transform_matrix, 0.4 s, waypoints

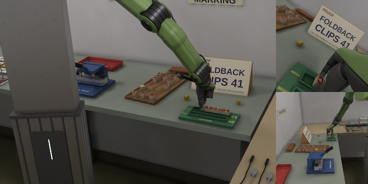R 87 -607 54, 5 5 -100, 90 -44 2, 7, tips 15 32 124, 15 64 125, 7 45 63, -10 43 55. Base. Camera -1465 -436 813, 91 6 -41, 4 -100 -6
matrix: 0.435 0.899 0.049 0.087 0.898 -0.437 0.054 -0.607 0.070 0.020 -0.997 0.054; gripper: 0.007; thumb: 0.015 0.032 0.124; index: 0.015 0.064 0.125; middle: 0.007 0.045 0.063; ring: -0.010 0.043 0.055
base: 0.000 0.000 0.000

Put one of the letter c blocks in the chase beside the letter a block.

matrix: 0.445 0.894 0.061 0.087 0.894 -0.447 0.030 -0.608 0.054 0.041 -0.998 0.042; gripper: 0.000; thumb: 0.017 0.044 0.121; index: 0.018 0.052 0.121
